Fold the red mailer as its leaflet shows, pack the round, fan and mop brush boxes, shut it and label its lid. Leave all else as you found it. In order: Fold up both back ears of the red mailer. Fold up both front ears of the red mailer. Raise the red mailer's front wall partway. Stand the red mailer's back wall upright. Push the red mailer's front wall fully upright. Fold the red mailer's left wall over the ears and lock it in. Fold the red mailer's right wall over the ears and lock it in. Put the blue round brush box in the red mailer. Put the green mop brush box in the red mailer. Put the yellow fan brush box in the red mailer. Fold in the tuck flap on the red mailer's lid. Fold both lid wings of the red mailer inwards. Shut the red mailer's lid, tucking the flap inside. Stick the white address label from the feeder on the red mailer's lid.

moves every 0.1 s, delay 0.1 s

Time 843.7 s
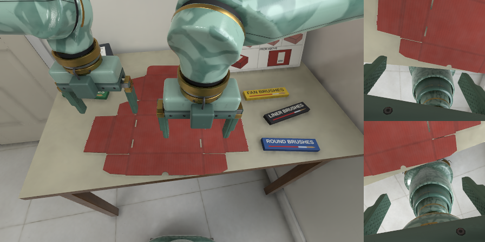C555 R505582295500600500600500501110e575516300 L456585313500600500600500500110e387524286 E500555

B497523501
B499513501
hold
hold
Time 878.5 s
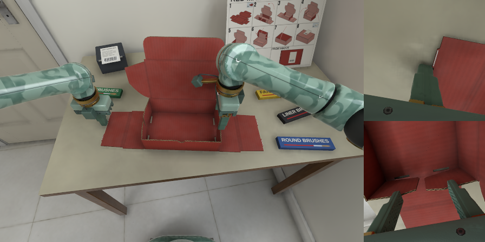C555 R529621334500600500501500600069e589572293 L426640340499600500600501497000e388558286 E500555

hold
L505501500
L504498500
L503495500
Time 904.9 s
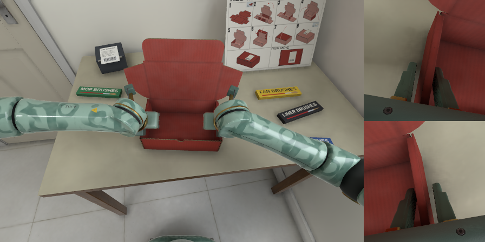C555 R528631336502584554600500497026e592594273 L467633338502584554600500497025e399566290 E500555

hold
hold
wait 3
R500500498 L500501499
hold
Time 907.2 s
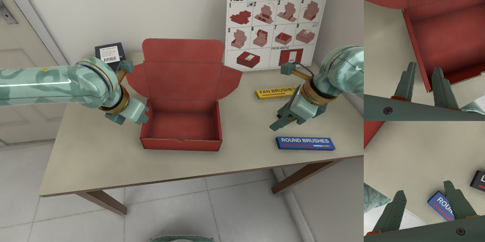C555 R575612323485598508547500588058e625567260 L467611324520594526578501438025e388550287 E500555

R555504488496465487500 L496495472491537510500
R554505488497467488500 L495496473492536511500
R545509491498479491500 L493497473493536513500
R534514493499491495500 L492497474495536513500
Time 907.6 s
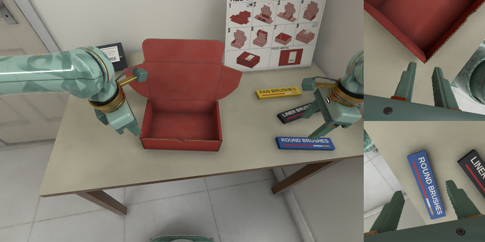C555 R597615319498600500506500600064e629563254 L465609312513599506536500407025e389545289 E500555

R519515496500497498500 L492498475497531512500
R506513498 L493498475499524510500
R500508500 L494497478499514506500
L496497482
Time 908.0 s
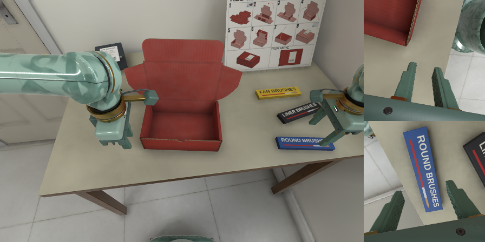C555 R601621318500600500503500600064e630564251 L462607302501600500501500400025e391542290 E500555

L497498487
L498498492500500500500
L499499496
hold
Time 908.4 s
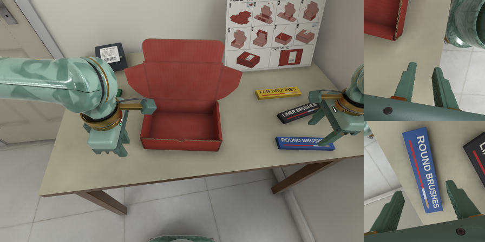C555 R601621318500600500503500600064e630564251 L461607299500600500500500400025e390541290 E500555

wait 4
R500499499
hold
R500499500
hold
hold
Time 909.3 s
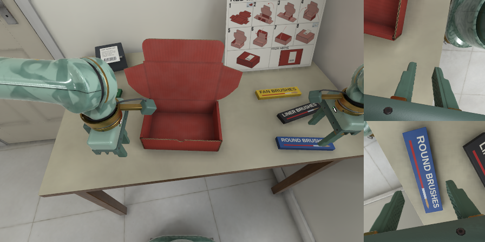C555 R601620318500600500503500600064e630564251 L461607299500600500500500400025e390542290 E500555

R501513500500500500497
R502526500500500500496
R502535500
R502535500
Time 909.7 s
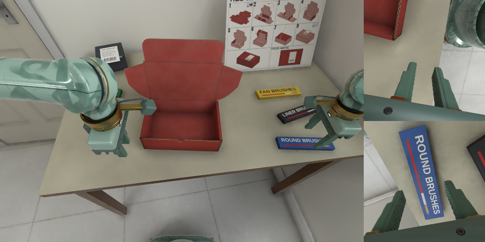C555 R602630318500600500503500600060e628568251 L462607299500600500500500400025e390542290 E500555

R501528500
R500518500
R500509499
hold
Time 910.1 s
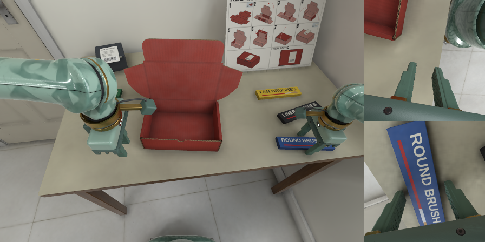C555 R602639319500600500503500600060e626572251 L462607299500600500500500400025e390542290 E500555

hold
R500499500500500500479
hold
hold
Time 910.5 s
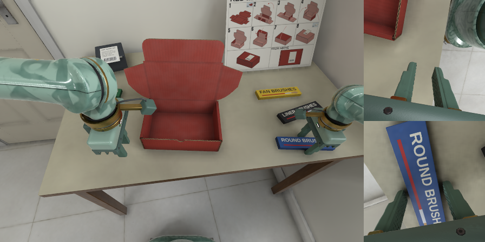C555 R602639319500600500503500600041e626572251 L461607299500600500500500400025e390542290 E500555

hold
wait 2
R499486500500500500497
R499471500
R499455500 L500499499
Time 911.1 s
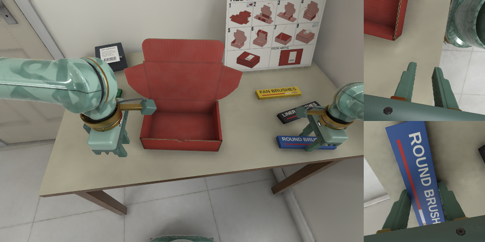C555 R602633319500600500503500600041e628569251 L461607299500600500500500400025e390542290 E500555

R493449500500500500497
R474459503
R454476506500500500497
R442488507
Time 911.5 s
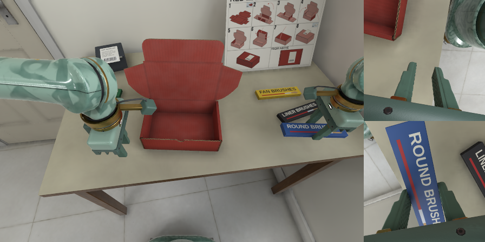C555 R592617320500600501503499600041e627565257 L462607299500600500500500400025e390542290 E500555

R439492506
R439493503
R438492500e473510535
R438491499e470507535
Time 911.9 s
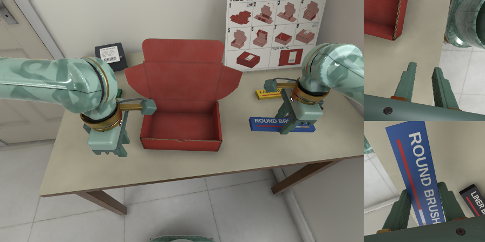C555 R566613321501600500503500600041e617569271 L462607298500600500500500400025e390541290 E500555

R438491499e467503536
R439493500e463501535
R439496501e458501533
R439499505e454502530
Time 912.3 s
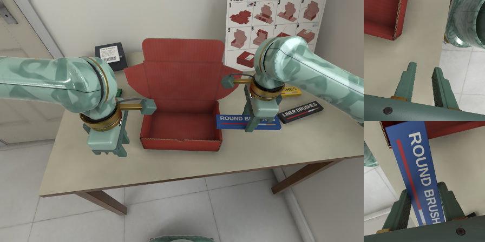C555 R539611322501600500503500600041e601570286 L462606298500600500500500400025e390541290 E500555

R439502507500499501500e450503527
R439505510e447505523
R441507512e446506517
R447509513e448507511
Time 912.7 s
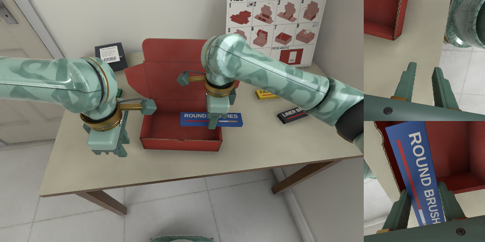C555 R513613325501600499502501600041e578571297 L462607298500600500500500400025e390541290 E500555

R455508512e455506506
R469506509
R481504506
R492502503
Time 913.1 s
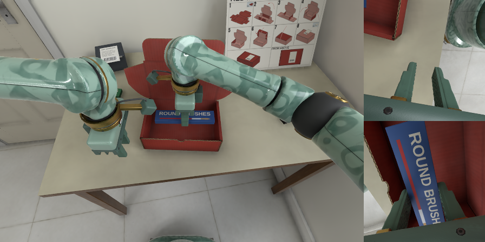C555 R499615329500600499502501600041e563573299 L462607298500600500500500400025e390541290 E500555

hold
hold
hold
hold
R500510500
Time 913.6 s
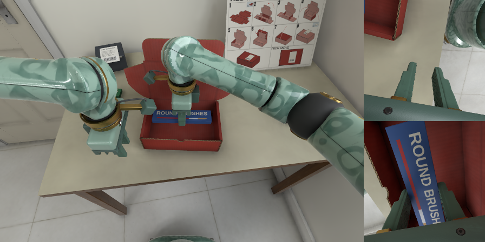C555 R498616330500600500502500600041e563573298 L462607298500600500500500400025e390541290 E500555

R500521500
R500531500
R500535500
R500534499
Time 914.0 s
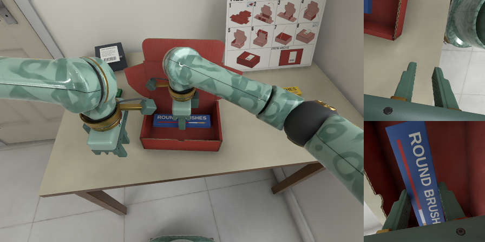C555 R498626330500600500502500600041e561580295 L462607298500600500500500400025e390541290 E500555

R500529499
R501519500
R501510500
R500505499
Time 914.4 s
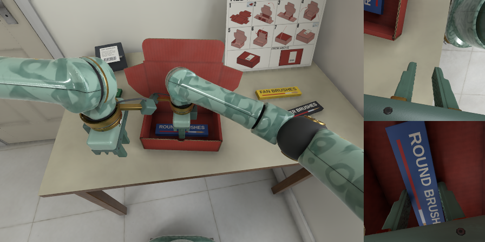C555 R498636330500600500502500600041e560584292 L462607298500600500500500400025e390541290 E500555

R500504499
hold
R500501500500500500517
hold
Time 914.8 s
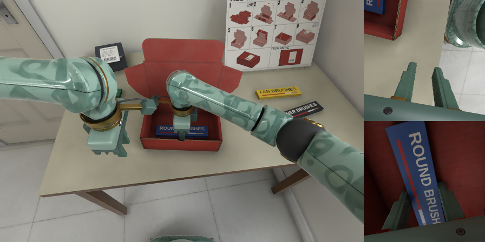C555 R498638330500600500502500600042e560585292 L462607298500600500500500400025e390541290 E500555

hold
hold
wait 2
R500487499 L491500509
R500472500 L479500519
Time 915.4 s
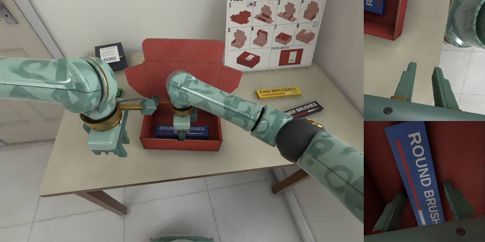C555 R498638330500600500502500600058e560584292 L461607299500600500500500400025e389541289 E500555

R501455500 L466499530
R505446499e510474514 L458499537500501500505
R521453494500499500500 L454499541
R540466490500498500500 L453500542501501500514
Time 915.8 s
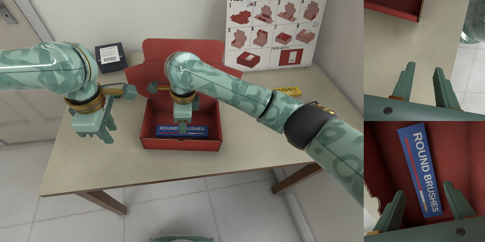C555 R500618330499600500502500600058e567575297 L446607312501600499499499400030e380542280 E500555

R554478487499497500500 L454500543
R559485487499497499500e555491488 L453499543501501501513
R561489489499496499500e554494482 L453499543501501501500
R561491492499496500503e551494478 L454500542501501500507
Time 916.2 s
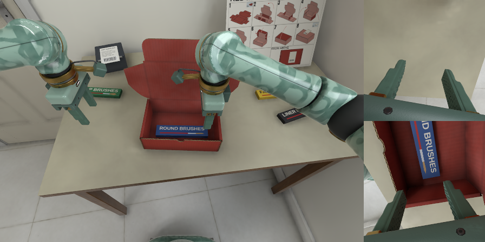C555 R522610325500600501498499600058e589571293 L426607330500600499498499400057e377544277 E500555

R562492497499496500500e548494475 L458500538501501500500
R562493503499497499500e541494474 L464499533
R562494510499497499500e534495476 L474499524
R560496518499496499503 L484499515
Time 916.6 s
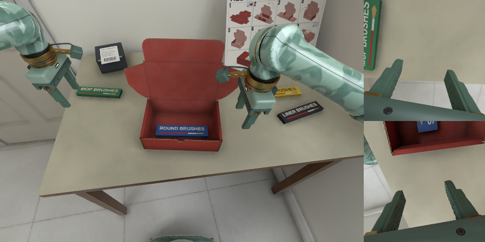C555 R548606325500600501492499600061e607568282 L408607345501600499497499400064e380545280 E500555

R555498526499496500500 L493500507
R552498534500497500500
R548499539501497499500
R545500541501497499500
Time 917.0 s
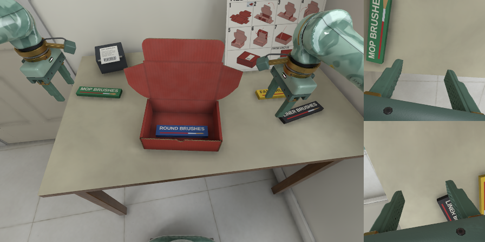C555 R572605337499600499487500599064e611567279 L406607348501600500497500400064e380545280 E500555

R540500538501497499500e485502513
R534499533501497499500
R524499524
R515499515
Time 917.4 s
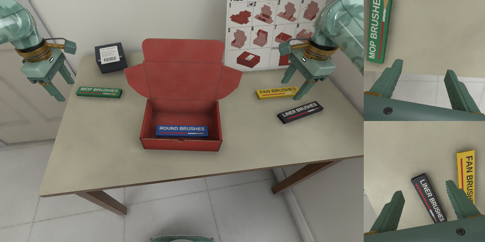C555 R588605352499600499483500598064e605567285 L406607348500600500497500400064e380545280 E500555

R506499507
R501499503
hold
hold
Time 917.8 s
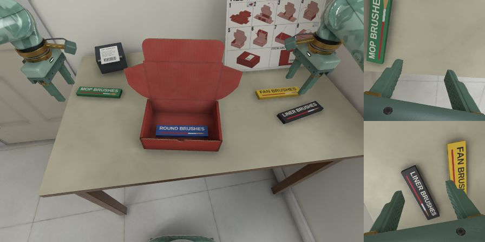C555 R590605355500600500483500598064e604567286 L406607348500600500497500400064e380545280 E500555

hold
hold
hold
L500499499
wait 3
B501500500
B503500499
L500499500 B507500498
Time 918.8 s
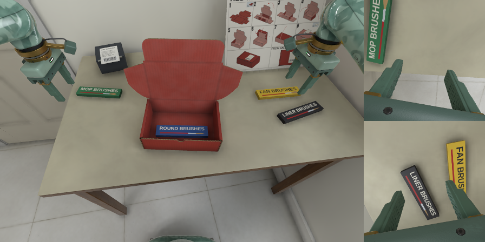C555 R590605355500600500483500598064e604567286 L406607348500600500497500400064e380545281 E500555

B511501497
B515501496
B517501496
B519501495
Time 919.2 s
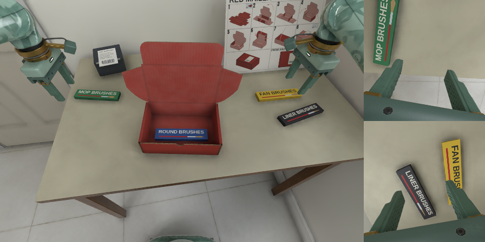C555 R590605355500600500483500598064e604567286 L406607348500600500497500400064e380545281 E500555

B521501494
B522501494
B522501495
B522501495
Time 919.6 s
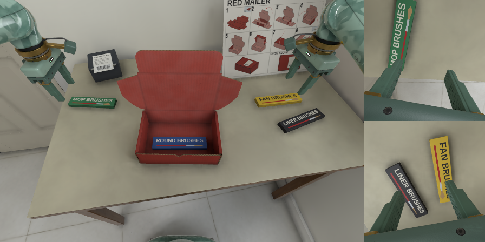C555 R590605355500600500483500598064e604567286 L406607348500600500497500400064e380545282 E500555

B521501494
B519501495
B516500496
B513500497
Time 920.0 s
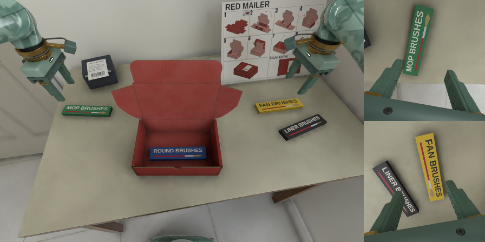C555 R590605355500600500483500598064e604567286 L406607348500600500497500400064e380545281 E500555

B509501497
B505501498
hold
hold
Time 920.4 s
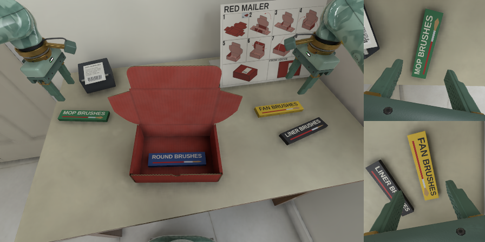C555 R590605355500600500483500598064e604567285 L406607348500600500497500400064e380545280 E500555

hold
hold
R500509500 L500510500
R501520499 L501520500
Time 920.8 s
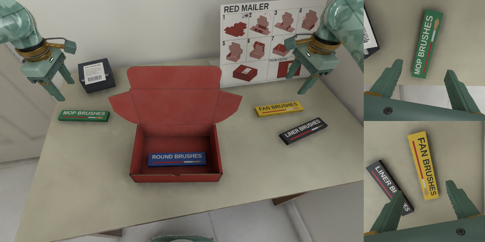C555 R590605355500600500483500598064e604567285 L406607348500600500497500400064e380546280 E500555

R501529499 L501528500
R501531500 L501531500
R500525500 L501525500
R500515500 L500515500
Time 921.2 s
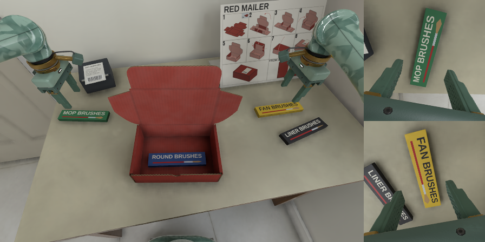C555 R590618355500600500483500598064e602573284 L406619348500600499497499400064e382551281 E500555

R500506499 L500506500
R500501499
hold
hold
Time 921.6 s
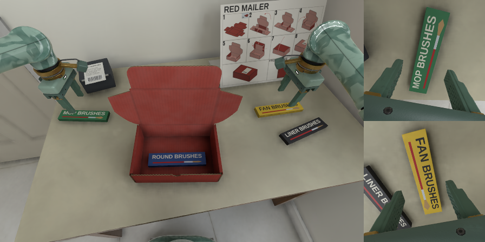C555 R590620355500600500483500598064e602574284 L406622348500600500497500400064e382552281 E500555

R502512500 L498512498500500500497
R504526500500500500496 L497526496500499500495
R504535500 L498535497
R503535500 L499535498
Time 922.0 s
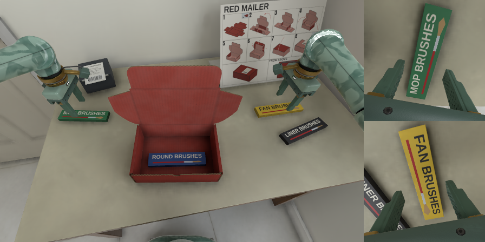C555 R592630355500600500483500598064e600577283 L405631347500600500497500400059e383556281 E500555

R502528499 L500527498
R500517500 L500517499
R500508500 L500508500
hold
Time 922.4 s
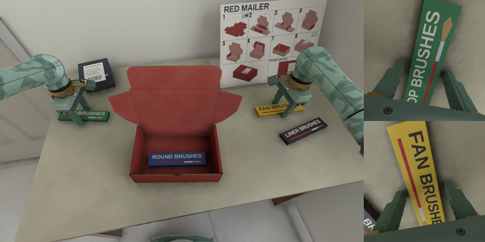C555 R592638356500600500483500598060e597579283 L405640347500600500497500400059e385561282 E500555

hold
R500499499500500500479 L499499499500500500480
hold
hold
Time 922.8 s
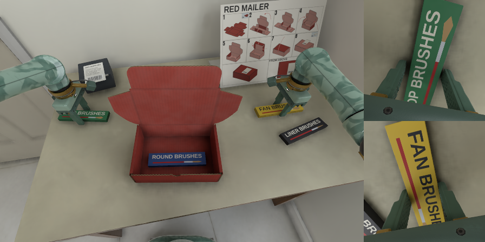C555 R592639355500600500483500598041e597579283 L405640347500600500497500400041e385561282 E500555

hold
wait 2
R500486500500500500497 L500486500500500500497
R500471500 L500471500
R500454499 L500454499500500500497e490476497
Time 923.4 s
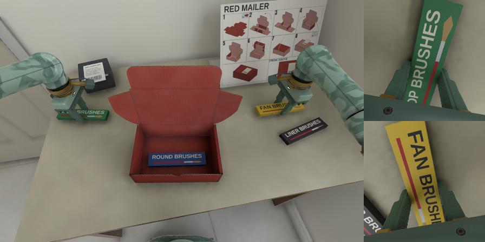C555 R592633355500600500483500598041e599578283 L405634347500600500497500400041e384558281 E500555

R499444499500500500497 L500444498500500500497e489472496
R500444500 L500444499e491474496
R500452500500500500497 L500452499500500500497e495479499
R500465500 L500465500
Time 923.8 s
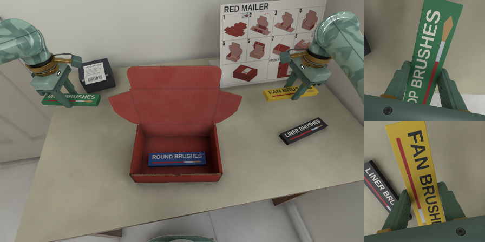C555 R592611355500600501483499598041e603570285 L405612347500600500498500400041e380547279 E500555

R500478499 L500478500
R500489499 L500490500
hold
hold
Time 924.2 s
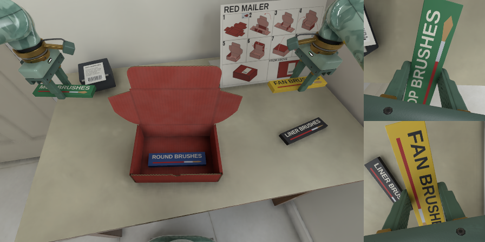C555 R592605355500600500483500598041e604567285 L405606347500600500498500400041e379545279 E500555

L500499499
B499500500
B490499502
B475498506
B461497511
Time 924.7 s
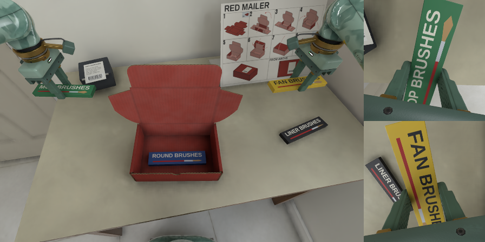C555 R592606355500600500483500598041e604566284 L405607346500600499498499400041e379545278 E500555

B453496513
B453496512
B462497509
B478498506
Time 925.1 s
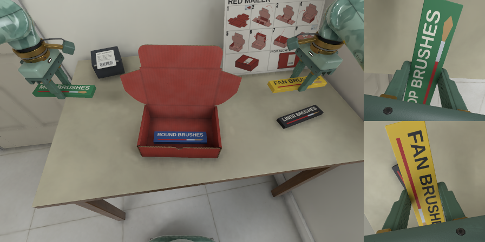C555 R592605356500600501483499598041e604567286 L405606347500600500498500400041e379545280 E500555

hold
hold
hold
hold
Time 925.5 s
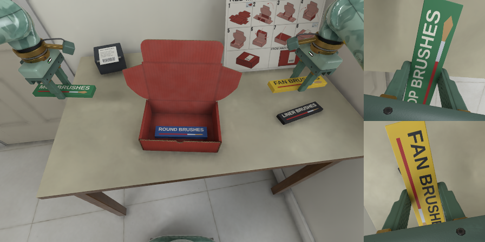C555 R592605355500600500483500598041e604567285 L405607347500600500498500400041e379545279 E500555

hold
hold
hold
L511502494
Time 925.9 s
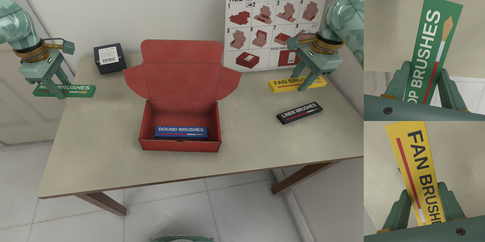C555 R592605355500600500483500598041e604567285 L405606347500600500498500400041e379545279 E500555

L524503486
L539503478
L548501472
L553498469
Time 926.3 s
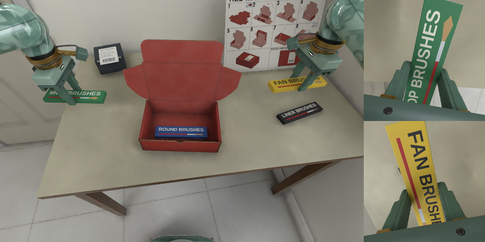C555 R592605355500600500483500598041e604567285 L420608339500600501498501400041e379545279 E500555

L554495469
L556494472
L558496476
L560499482499500500500
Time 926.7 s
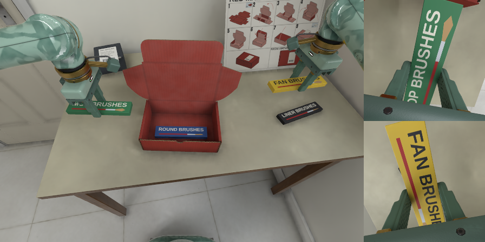C555 R592605355500600500483500598041e604567286 L444606328500600501498501400041e385544285 E500555

L560502488
L560506494
L560509499499500499500
L560513503
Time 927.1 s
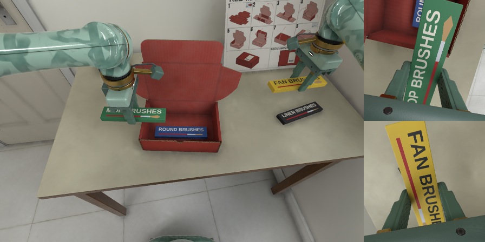C555 R592605355500600500483500598041e604567285 L469609325500600500498500400041e403544298 E500555

L559515506
L552515508
L544514509
L531511507
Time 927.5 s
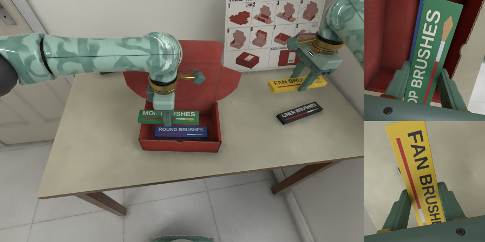C555 R592605355500600500483500598041e604567285 L492615328500600499498499400041e424549304 E500555

L519506505
L508502503
hold
L500500500
